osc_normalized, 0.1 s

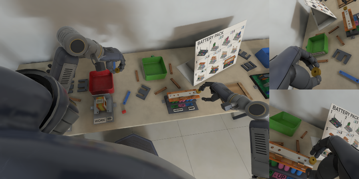R 481 -215 993, 10 32 -94, 88 41 23, 34, tips 15 22 124, 23 71 125, 6 71 125, -10 40 66, -21 39 59. L 380 230 1109, -1 0 -100, -84 53 1, 18, tips 15 -31 124, 24 -63 125, 6 -64 125, -10 -43 56, -22 -42 51. Base. Head 22 62. Camera 92 24 1557, 43 17 -88, 37 -93 0

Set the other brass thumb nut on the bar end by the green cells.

[0.000, 0.000, 0.000, 0.000, 0.000, 0.000, 0.29, 0.000, 0.000, 0.000, 0.000, 0.000, 0.000, 0.000, 0.000, 0.000, 0.000, 0.000, 0.000, 0.000, 0.000, 0.000, 0.057, -0.124, -0.070, 0.015, -0.003, -0.074, 0.94, 0.000, 0.000, 0.000, 0.000, 0.000, 0.000, 0.000, 0.000, 0.000, 0.000, 0.000, 0.000, 0.000, 0.000, 0.000, 0.000, 0.000, 0.000, 0.000, 0.000]
